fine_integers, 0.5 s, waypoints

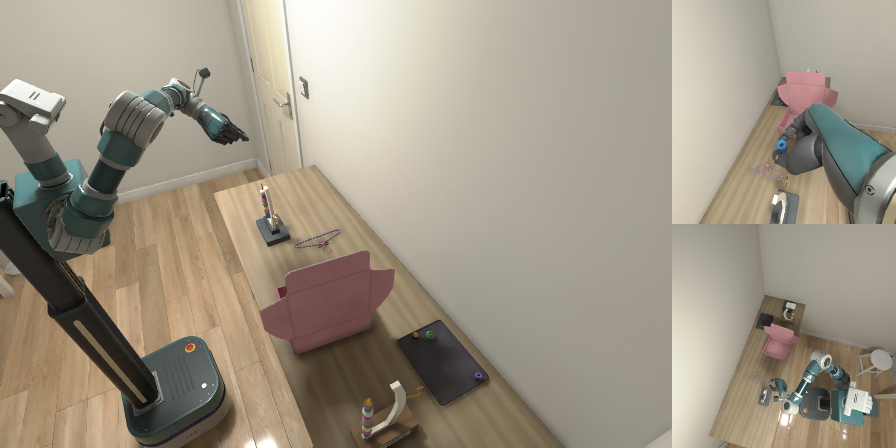R 565 -50 489, 70 -9 -71, -13 -99 0, 5, tips 16 32 124, 16 59 126, 7 45 63, -10 43 56, -22 42 51. Base. Camera 260 -1092 1000, 39 65 -65, 84 -54 -4
56514,-5023,48885,28535,-1867,11782,543,1568,3162,12419,1563,5906,12557,670,4505,6267,-1008,4285,5561,-2199,4155,5055,0,0,0

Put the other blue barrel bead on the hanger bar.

56477,-4957,48894,28540,-1864,11788,0,1634,4360,12094,1792,4749,12140,666,4507,6259,-1020,4311,5552,-2159,4156,5048,-2341,8970,341
